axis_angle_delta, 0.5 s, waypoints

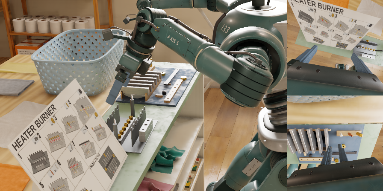R 470 -506 138, 0 0 -100, 9 -100 0, 21. L 386 336 313, 47 -3 -88, -7 -100 -1, 110. Base. Camera 88 1441 792, 19 -90 -40, -98 -18 -5

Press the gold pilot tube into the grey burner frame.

right position: 0.3 -10.5 -3.3; rotation: -0.02 0.00 -1.00 12.5
left position: 0.0 0.0 0.0
